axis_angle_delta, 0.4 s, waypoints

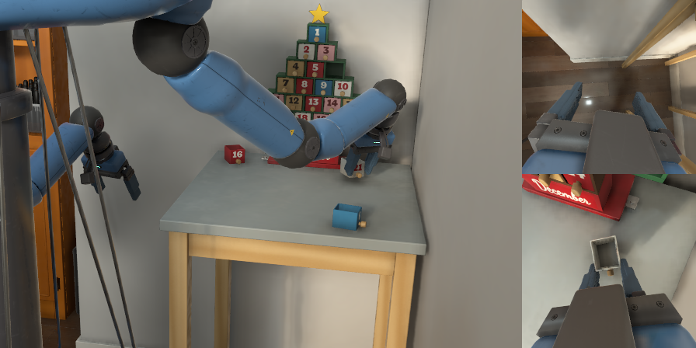R 713 -418 797, 37 30 -88, 62 -78 0, 40. L 549 149 713, 50 -4 -87, -9 -100 0, 94. Base. Camera -852 -652 1259, 91 28 -30, 30 -95 4

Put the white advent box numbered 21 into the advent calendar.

right position: 1.6 0.8 8.5; rotation: -0.01 -0.01 -1.00 24.5; gripper: 3.5
left position: 0.0 0.0 0.0
base: 0.0 0.0 0.0
